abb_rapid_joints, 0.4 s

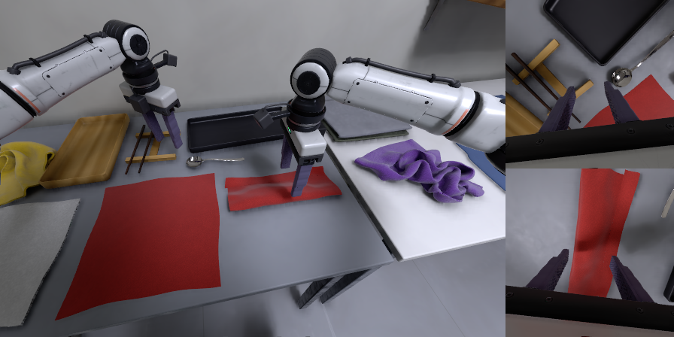R joints 85 26 -83 92 85 -95 -35, 480 -96 64, 1 0 -100, 98 19 1, 80. L joints 86 29 -79 61 80 -93 5, 612 244 76, 6 1 -100, -42 -91 -4, 56. Torso joints 278. Base. Head 0 48. Camera 149 0 466, 67 0 -74, 0 -100 0
T_ROB_R: MoveAbsJ [84.5,26.2,-82.7,92.2,85.0,-94.7,-35.3], vmax, fine, tool0;
T_ROB_R: g_MoveTo 80.3;
T_ROB_L: MoveAbsJ [85.7,29.4,-78.8,60.8,79.9,-93.4,5.4], vmax, fine, tool0;
T_ROB_L: g_MoveTo 56.0;
Set_torso [278.4];
Set_base [0.0,0.0,0.0];
Set_head [-0.1,48.0];

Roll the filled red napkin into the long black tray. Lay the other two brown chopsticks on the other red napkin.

T_ROB_R: MoveAbsJ [83.9,26.1,-82.2,93.3,84.8,-95.1,-34.2], vmax, fine, tool0;
T_ROB_L: MoveAbsJ [84.8,32.1,-78.1,56.2,79.1,-91.5,12.0], vmax, fine, tool0;
Set_torso [279.3];
Set_base [0.0,0.1,0.0];
